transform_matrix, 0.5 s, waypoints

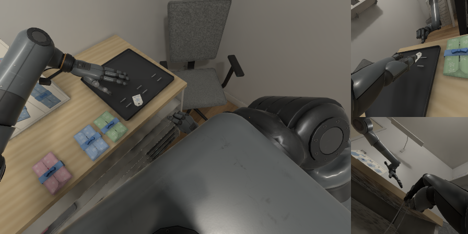R 322 -179 829, 92 24 -30, 28 8 96, 0, tips 15 41 123, 24 48 124, 6 45 63, -14 43 56. L 579 -14 911, 1 -7 -100, 48 87 -6, 47, tips 71 -87 87, 34 -146 92, 6 -156 97, -22 -146 95. Base. Camera 100 -38 1349, 36 -27 -89, -61 -79 0
right matrix: -0.254 0.284 0.924 0.322 0.967 0.084 0.240 -0.179 -0.009 0.955 -0.296 0.829; gripper: 0.000; thumb: 0.015 0.041 0.123; index: 0.024 0.048 0.124; middle: 0.006 0.045 0.063; ring: -0.014 0.043 0.056
left matrix: -0.876 0.482 0.014 0.579 0.480 0.874 -0.072 -0.014 -0.047 -0.057 -0.997 0.911; gripper: 0.047; thumb: 0.071 -0.087 0.087; index: 0.034 -0.146 0.092; middle: 0.006 -0.156 0.097; ring: -0.022 -0.146 0.095
base: 0.000 0.000 0.000

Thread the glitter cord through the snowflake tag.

right matrix: -0.256 0.396 0.882 0.337 0.967 0.110 0.231 -0.176 -0.006 0.912 -0.411 0.891; thumb: 0.018 0.052 0.119; index: 0.023 0.038 0.119; ring: -0.013 0.042 0.056
left matrix: -0.876 0.483 0.014 0.580 0.481 0.874 -0.070 -0.014 -0.046 -0.055 -0.997 0.911; ring: -0.022 -0.148 0.093
base: 0.000 0.000 0.001
